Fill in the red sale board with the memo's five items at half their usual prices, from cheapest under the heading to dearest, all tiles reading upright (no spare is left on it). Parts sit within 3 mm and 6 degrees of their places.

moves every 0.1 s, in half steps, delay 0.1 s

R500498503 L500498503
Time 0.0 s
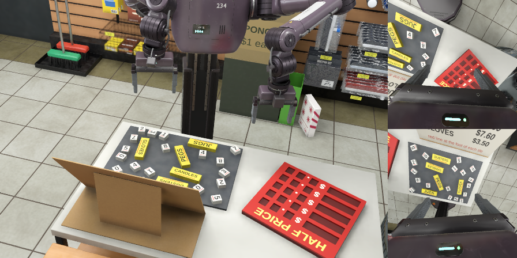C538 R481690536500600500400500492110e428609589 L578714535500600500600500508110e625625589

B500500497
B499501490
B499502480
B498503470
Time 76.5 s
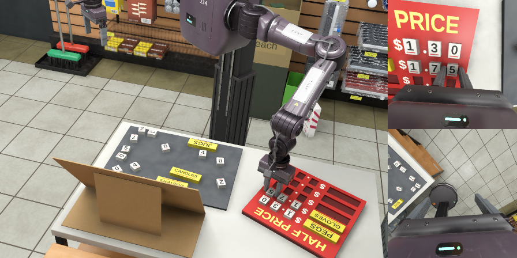C538 R418690621500600500435500576110e430609694 L582764502500600500419500558031e619658555

L500470503500500500510
L490466503500494500500
L475468505500484500500
L450480505500468500500
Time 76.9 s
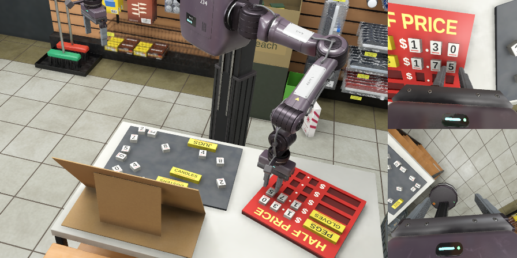C538 R418690621500600500435500576110e430609694 L580758502500600500416500555031e620658556

L423492506500450500500
L397498506500434500500
L380498507500422500500
L372498511500418500500
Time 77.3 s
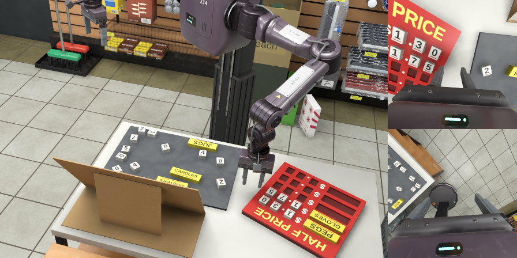C538 R418690621500600500435500576110e430609694 L558757503500600500400500508041e610658546

L372498511500416500500
Re499500496 L372498511498416501500e404492442
L372496511498416501500
L374494507500416500500
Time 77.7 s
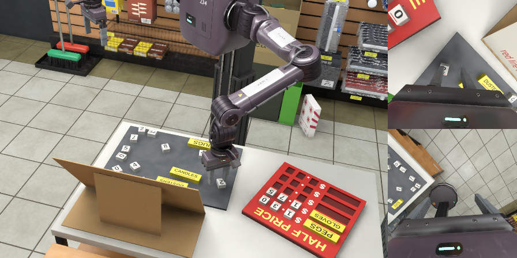C538 R418690621500600500435500576110e430609695 L528756505500600500416500446041e590656533

L378500511500418500500
L389498510500426500500
L409498509500438500500
L434498507498454501500
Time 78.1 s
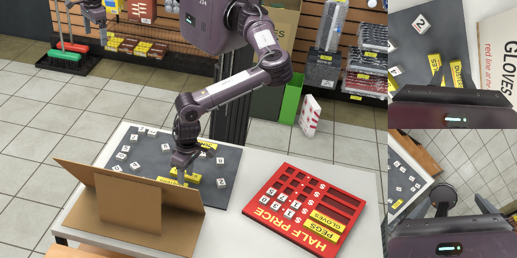C538 R418690621500600500435500576110e430609695 L506757506500600500453501412041e572658529

L455500505498470501500e452502498
L477506503498484501500
L491512502500494500500
L498512501500498500500
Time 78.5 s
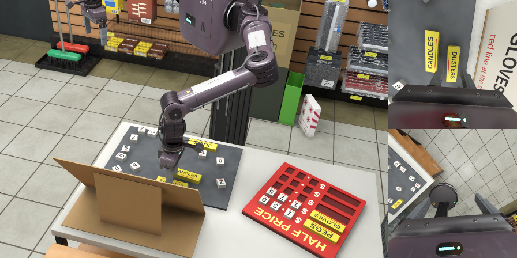C538 R418690621500600500435500576110e430609695 L497758507500600500472500404041e562659528

L500506500
L501502502
hold
hold
hold
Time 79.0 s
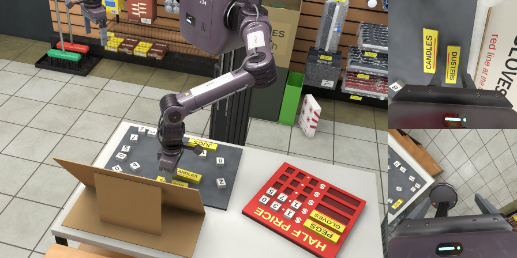C538 R418690621500600500435500576110e430609695 L497760507500600500472500404041e561660528

hold
hold
L504498502
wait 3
L500508503
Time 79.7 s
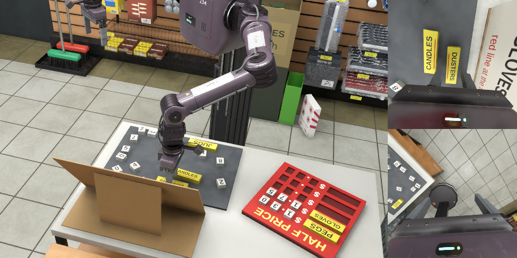C538 R418690621500600500435500576110e430609695 L497760507500600500472500404041e562660528

L503516503
L503518503
L500516503
L500512503
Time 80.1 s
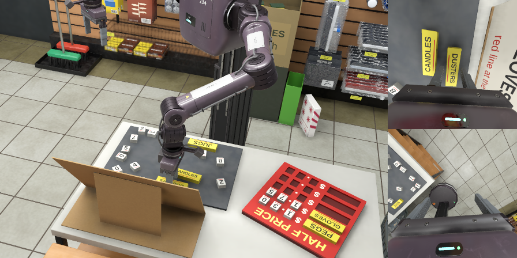C538 R418690621500600500435500576110e430609695 L497763507500600500472500404041e561662528

L501506502500500500483
L501502502
hold
hold
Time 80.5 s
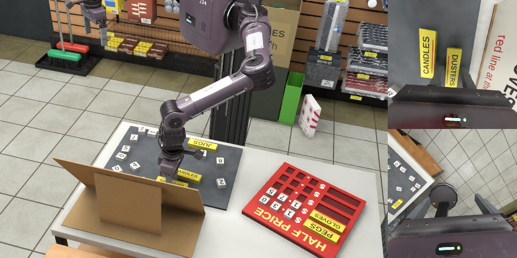C538 R418690621500600500435500576110e430609695 L498765507500600500472500404041e560662528

hold
hold
L500496503
L500482503
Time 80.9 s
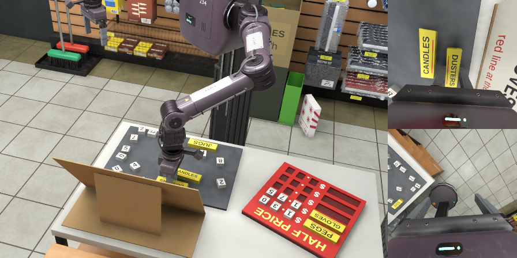C538 R418690621500600500435500576110e430609695 L497765507500600500472500404031e560662528

L503468503500500500490
L513462500
L526462497500502500500
L549470494500504500500
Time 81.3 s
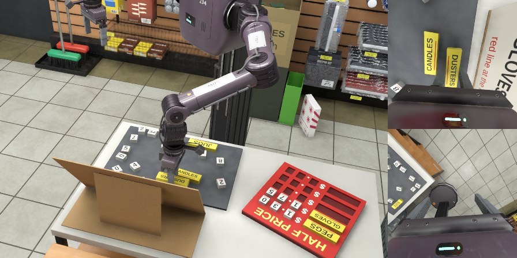C538 R418690621500600500435500576110e430609695 L499759507500600500472500404031e563660528

L572482490500506500500
L597492483500506500500
L616498481500508500500
L621500481500508500500
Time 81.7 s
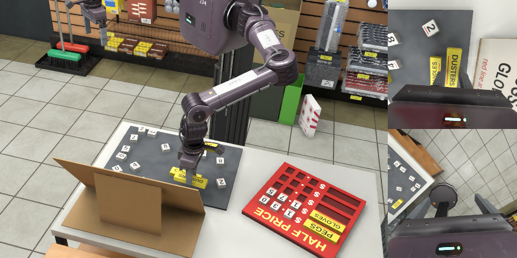C538 R418690621500600500435500576110e430609695 L520755503500600500466500406031e583658531

L620498480500508500500
L619498481500510500500
L619498481500510500500
L619498481499508498500
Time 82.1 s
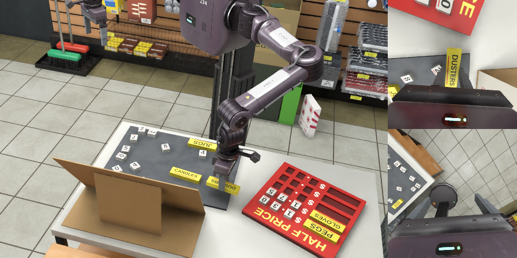C538 R418690621500600500435500576110e430609695 L544756498499600500461500408031e597657537

L619498481499508498500
L620498480500508500500
L619498481500508500500e537502537
L619498481499508498500e531506529
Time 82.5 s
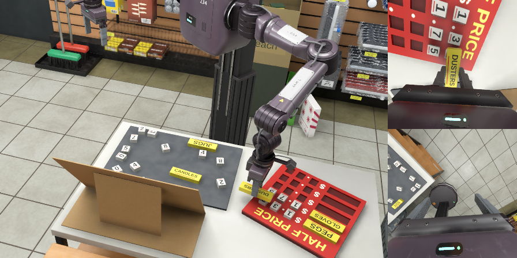C538 R418690621500600500435500576110e430609695 L571756493499600500455500411031e611657546

L617496479499508498500e525504524
L619498481500508500500e518500519
L619498481500510500500e509498511
L619498481499510498500e504500505
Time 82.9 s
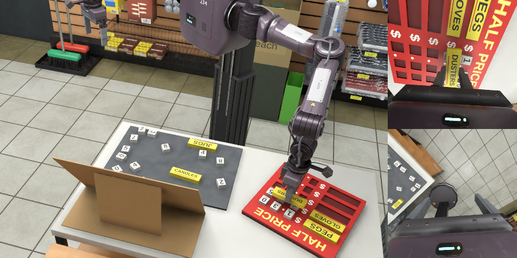C538 R418690621500600500435500576110e430609695 L601756488500600500448500415031e618658554

L616498481499508498500
L604498485500508500500
L587498486500506500500
L561506489499504498500
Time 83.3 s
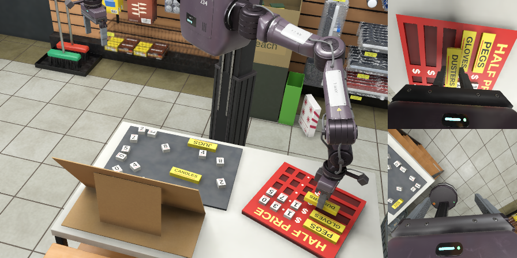C538 R418690621500600500435500576110e430609695 L622756484499600500444500417031e617657553

L540514496
L522518498499502498500
L510518500
L504512502
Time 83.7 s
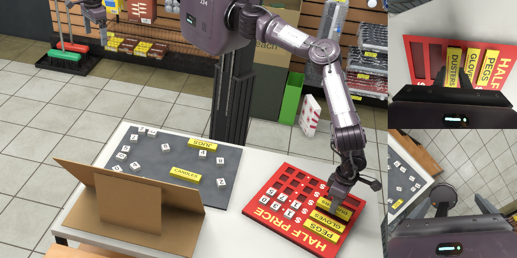C538 R418690621500600500435500576110e430609695 L630759482500600500442500419031e613658549

L503506503
L498502504
L498500504
hold
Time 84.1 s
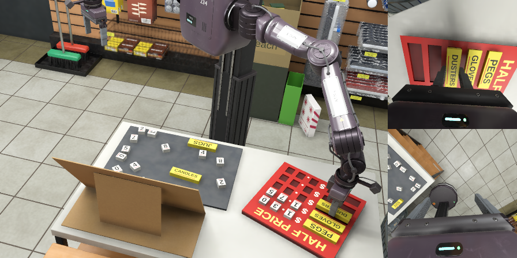C538 R418690621500600500435500576110e430609695 L630761482500600500442500419031e613658548

hold
L500496503
hold
hold
L498496504
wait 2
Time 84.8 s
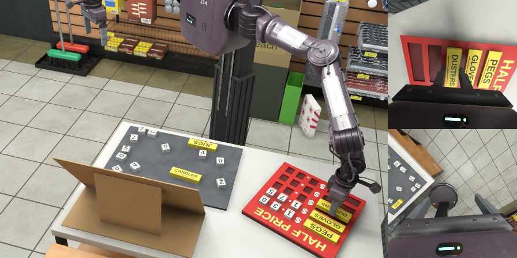C538 R418690621500600500435500576110e430609695 L630761482500600500442500419031e613658548

hold
L500502503
L500506500
L500506500
L501506504
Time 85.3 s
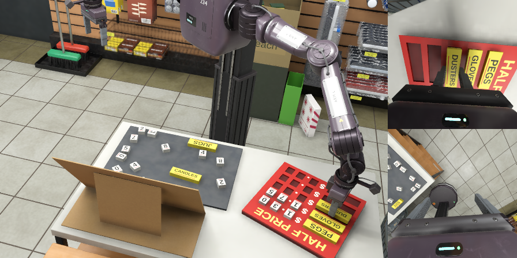C538 R418690621500600500435500576110e430609695 L630762482500600500442500419031e612658547

L501506504
L500506503
hold
hold
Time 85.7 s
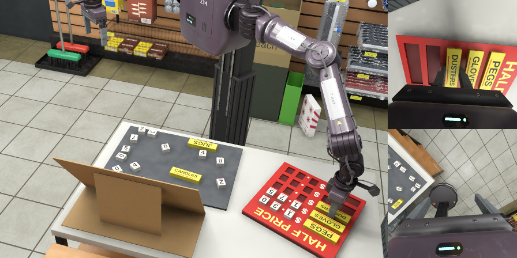C538 R418690621500600500435500576110e430609695 L630764482500600500442500419031e611658547

hold
L500498503500500500510
L500498503500500500506
hold
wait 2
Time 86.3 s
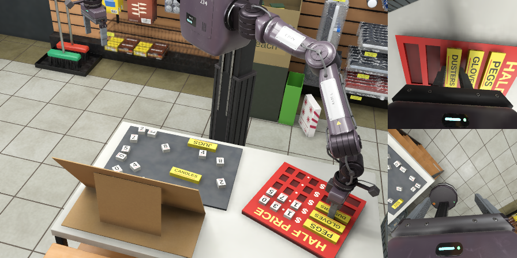C538 R418690621500600500435500576110e430609695 L630764482500600500442500419037e611658547

hold
L501490504
L501476504
L494466505498502501500
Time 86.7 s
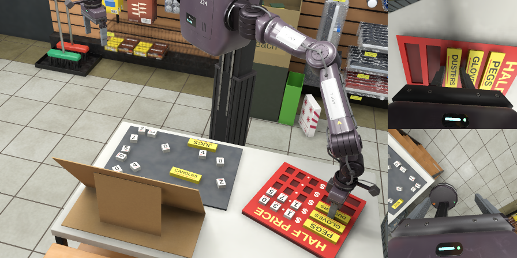C538 R418690621500600500435500576110e430609695 L630763482500600500442500419037e611658547

L484462508500504500497
L466470515500508500500
L442486521500514500500
L417496528500518500500
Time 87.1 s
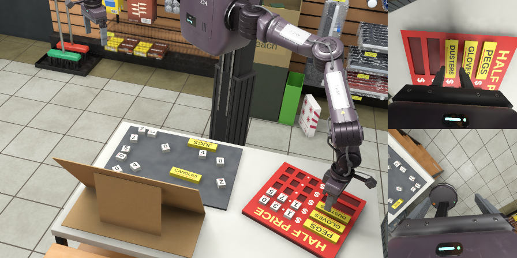C538 R418690621500600500435500576110e430609695 L623757485500600500437500423034e617657553

L397498535501524502500
L387496538501526502500
L383498540500526500500
L383498540500526500500
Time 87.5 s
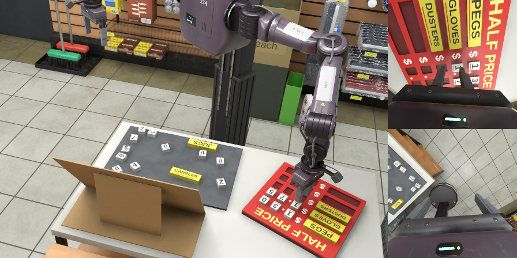C538 R418690621500600500435500576110e430609694 L598757492500600500423500436034e620656556

L383498540500528500500
L383498540501528502500
L382498539501526502500
L382498539500526500500
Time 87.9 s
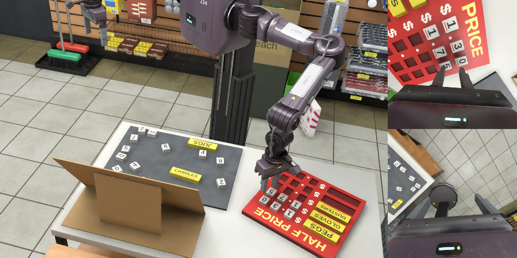C538 R418690621500600500435500576110e430609694 L571757501500600500411500454034e616656551

L385498539500526500500
L392498539501526502500
L406498533501522502500
L428498525498516501500
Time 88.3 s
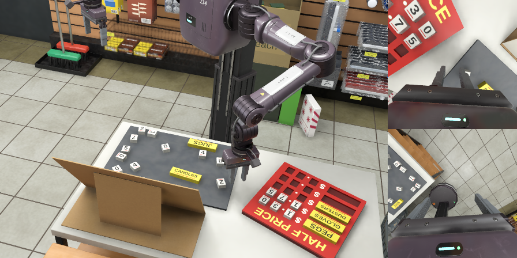C538 R418690621500600500435500576110e430609694 L547757509500600500404500472034e606658542

L450500518498512501500
L469504512500508500500
L485510507
L495512504
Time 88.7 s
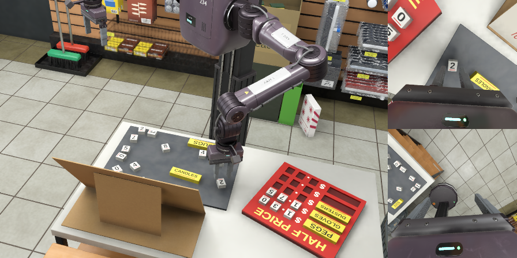C538 R418690621500600500435500576110e430609695 L540758511500600500402500478034e601659539

L498508504
L501504504
hold
L501498502
